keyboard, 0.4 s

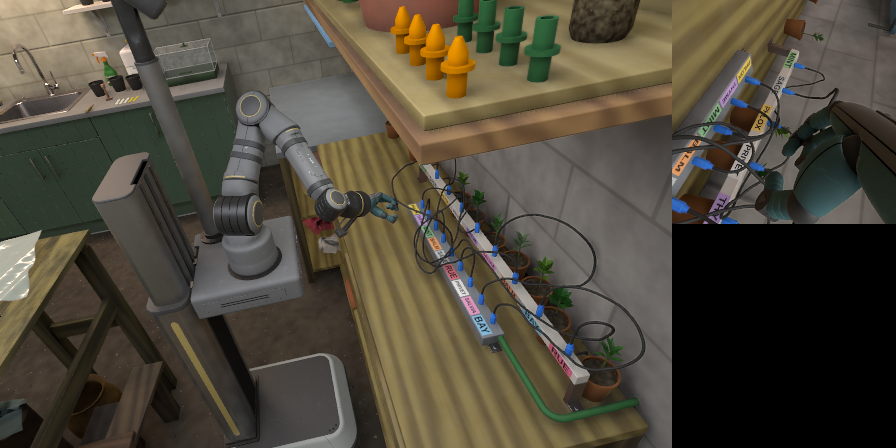R 83 653 884, 82 56 -12, 19 -7 98, 10, tips 15 23 91, 14 56 91, 5 36 62. Base. Camera 814, -8 60 80, 99 13 0

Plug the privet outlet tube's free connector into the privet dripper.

> d3 f1 B -27 0 0.0
